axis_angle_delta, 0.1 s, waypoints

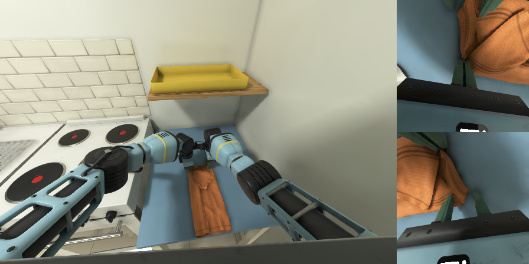R 564 -83 816, -7 7 -100, 99 10 -6, 41. L 539 17 817, 1 -12 -99, -100 -9 0, 3. Base. Head -3 40. Camera 101 -4 1449, 76 -4 -64, -5 -100 0

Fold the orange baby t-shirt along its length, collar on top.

right position: 0.0 0.0 -0.5; rotation: 0.60 -0.76 -0.26 0.5
left position: -0.2 0.1 -0.3; rotation: -0.20 0.30 0.93 0.3; gripper: 0.2
base: 0.0 0.0 0.0
